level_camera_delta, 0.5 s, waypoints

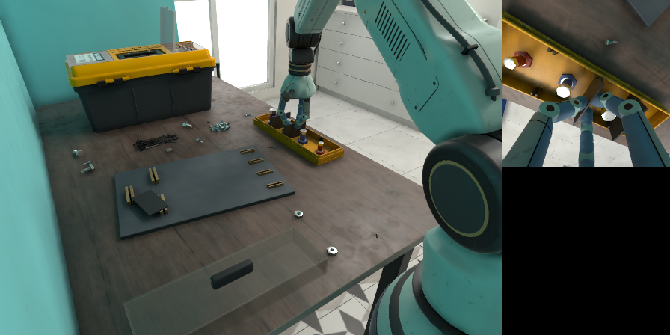R 125 402 878, 0 100 3, -53 -2 85, 7, tips 0 -6 146, 12 8 147, -12 8 147. Base. Camera 453, -1 53 85, 100 1 0

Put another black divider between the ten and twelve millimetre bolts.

R500501500500500500508t500495500i504502500m496502500
